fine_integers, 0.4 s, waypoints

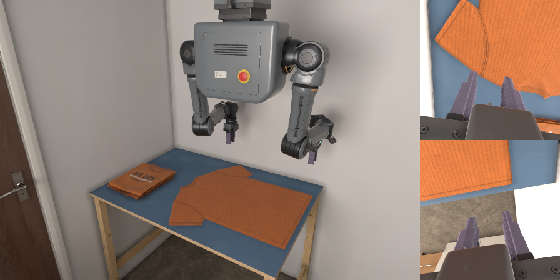R 402 -220 253, 0 0 -100, 100 0 0, 36. L 421 274 252, 0 0 -100, -100 0 0, 36. Base. Camera -989 -501 892, 78 51 -37, 54 -84 -1
40164,-21982,25292,22172,22248,28,3598,42085,27442,25243,-22192,22224,-19,3603,0,0,0

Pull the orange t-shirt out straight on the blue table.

40125,-21971,25216,22272,22147,30,3597,42025,27374,25296,-22196,22230,-11,3603,5140,0,0
